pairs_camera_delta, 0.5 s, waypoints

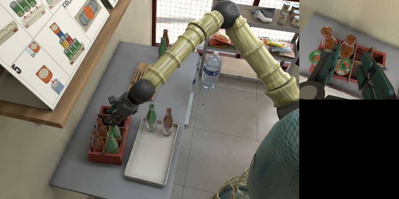R -160 75 1146, -59 47 66, 11 -76 63, 42. Camera 1167, 0 -63 -77

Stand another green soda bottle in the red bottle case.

position x=+75 y=-41 z=+14 rotation rx=+0.0 ry=+1.2 rz=+1.3 grip=+4
